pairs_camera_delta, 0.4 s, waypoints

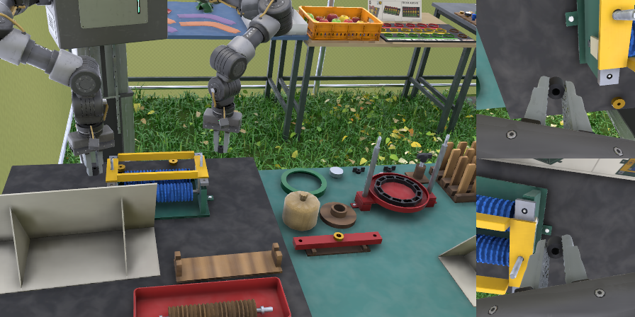R -401 31 1381, -7 84 54, -83 25 -49, 17. L -53 -34 1547, -7 84 54, -98 -15 11, 18. Base. Camera 957, 7 -84 -54

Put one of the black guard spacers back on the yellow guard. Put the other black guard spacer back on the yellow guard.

R: position x=+34 y=-51 z=+19 rotation rx=-0.3 ry=+6.3 rz=+3.8 grip=-17 | L: position x=-46 y=-2 z=-83 rotation rx=+0.4 ry=-4.1 rz=-2.5 grip=-17
